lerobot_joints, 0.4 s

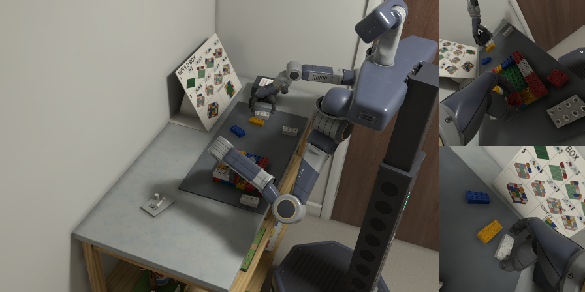R joints 58 53 -86 91 48 -57 8, 539 -196 50, 1 0 -100, 91 41 0, 71, tips 15 4 124, 24 90 125, 6 90 125, -10 40 66, -22 39 60. L joints 80 44 -79 96 79 -89 -69, 395 258 53, 0 0 -100, -20 98 0, 27, tips 15 -25 124, 23 -67 125, 6 -67 125, -10 -43 56, -22 -42 51. Torso joints 603. Base. Camera -300 1441 1269, 43 -66 -62, -83 -56 3
{"right_j1.pos": 57.6, "right_j2.pos": 53.0, "right_j3.pos": -85.5, "right_j4.pos": 91.4, "right_j5.pos": 47.9, "right_j6.pos": -57.4, "right_j7.pos": 8.1, "right_grip.pos": 74, "right_thumb_x.pos": 15.0, "right_thumb_y.pos": 3.6, "right_thumb_z.pos": 124.4, "right_index_x.pos": 24.0, "right_index_y.pos": 89.5, "right_index_z.pos": 124.9, "right_middle_x.pos": 6.4, "right_middle_y.pos": 89.9, "right_middle_z.pos": 125.0, "right_ring_x.pos": -9.9, "right_ring_y.pos": 40.1, "right_ring_z.pos": 65.9, "right_little_x.pos": -21.5, "right_little_y.pos": 39.0, "right_little_z.pos": 59.6, "left_j1.pos": 79.8, "left_j2.pos": 44.2, "left_j3.pos": -78.8, "left_j4.pos": 95.5, "left_j5.pos": 79.3, "left_j6.pos": -89.0, "left_j7.pos": -68.9, "left_grip.pos": 28, "left_thumb_x.pos": 14.9, "left_thumb_y.pos": -25.5, "left_thumb_z.pos": 124.3, "left_index_x.pos": 23.3, "left_index_y.pos": -66.8, "left_index_z.pos": 125.1, "left_middle_x.pos": 5.9, "left_middle_y.pos": -67.2, "left_middle_z.pos": 124.5, "left_ring_x.pos": -10.4, "left_ring_y.pos": -43.2, "left_ring_z.pos": 55.9, "left_little_x.pos": -21.9, "left_little_y.pos": -41.5, "left_little_z.pos": 51.2, "t1.pos": 602.7, "forward.pos": 0.0, "left.pos": 0.0, "turn_left.pos": 0.0}

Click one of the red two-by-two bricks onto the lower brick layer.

{"right_j1.pos": 57.9, "right_j2.pos": 53.0, "right_j3.pos": -85.6, "right_j4.pos": 91.8, "right_j5.pos": 47.8, "right_j6.pos": -57.6, "right_j7.pos": 8.2, "right_grip.pos": 74, "right_thumb_x.pos": 15.4, "right_thumb_y.pos": 3.3, "right_thumb_z.pos": 123.9, "right_index_x.pos": 24.0, "right_index_y.pos": 89.5, "right_index_z.pos": 124.9, "right_middle_x.pos": 6.4, "right_middle_y.pos": 89.9, "right_middle_z.pos": 125.1, "right_ring_x.pos": -10.0, "right_ring_y.pos": 40.1, "right_ring_z.pos": 66.0, "right_little_x.pos": -21.3, "right_little_y.pos": 39.1, "right_little_z.pos": 59.7, "left_j1.pos": 79.5, "left_j2.pos": 45.2, "left_j3.pos": -77.5, "left_j4.pos": 97.0, "left_j5.pos": 80.3, "left_j6.pos": -90.3, "left_j7.pos": -67.1, "left_grip.pos": 38, "left_thumb_x.pos": 15.0, "left_thumb_y.pos": -19.8, "left_thumb_z.pos": 124.4, "left_index_x.pos": 23.4, "left_index_y.pos": -72.3, "left_index_z.pos": 125.6, "left_middle_x.pos": 5.9, "left_middle_y.pos": -73.5, "left_middle_z.pos": 124.8, "left_ring_x.pos": -10.4, "left_ring_y.pos": -42.8, "left_ring_z.pos": 56.9, "left_little_x.pos": -21.3, "left_little_y.pos": -41.1, "left_little_z.pos": 51.5, "t1.pos": 602.8, "forward.pos": 0.0, "left.pos": 0.0, "turn_left.pos": 0.0}
